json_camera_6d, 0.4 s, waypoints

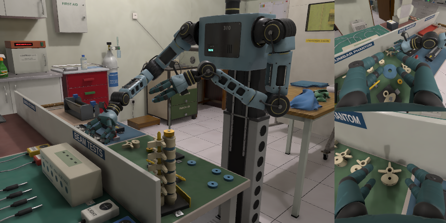R -297 108 1137, -35 76 -55, -90 -11 42, 69, tips 19 -43 131, 19 42 131, -19 42 131, -19 -43 131. L -48 -66 1057, -90 42 12, 0 -27 96, 25, tips 19 20 131, 19 -21 131, -19 -22 131, -19 22 131. Base. Camera 484, 0 -96 -26
{"right": {"position": [-0.297, 0.108, 1.137], "rotation": [-0.258, -0.643, -0.721, -0.900, -0.111, 0.421], "gripper": 0.069, "thumb": [0.019, -0.043, 0.131], "index": [0.019, 0.042, 0.131], "middle": [-0.019, 0.042, 0.131], "ring": [-0.019, -0.043, 0.131]}, "left": {"position": [-0.048, -0.066, 1.057], "rotation": [-0.440, -0.865, -0.243, -0.001, -0.270, 0.963], "gripper": 0.025, "thumb": [0.019, 0.020, 0.131], "index": [0.019, -0.021, 0.131], "middle": [-0.019, -0.022, 0.131], "ring": [-0.019, 0.022, 0.131]}, "base": [0.000, 0.000, 0.000]}

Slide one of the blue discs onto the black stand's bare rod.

{"right": {"position": [-0.300, 0.126, 1.136], "rotation": [-0.257, -0.642, -0.722, -0.900, -0.112, 0.421], "gripper": 0.069, "thumb": [0.019, -0.043, 0.131], "index": [0.019, 0.043, 0.131], "middle": [-0.019, 0.043, 0.131], "ring": [-0.019, -0.043, 0.131]}, "left": {"position": [0.003, -0.059, 1.061], "rotation": [-0.440, -0.864, -0.243, -0.001, -0.270, 0.963], "gripper": 0.025, "thumb": [0.019, 0.020, 0.131], "index": [0.019, -0.021, 0.131], "middle": [-0.019, -0.005, 0.125], "ring": [-0.019, 0.006, 0.126]}, "base": [0.000, 0.000, 0.000]}
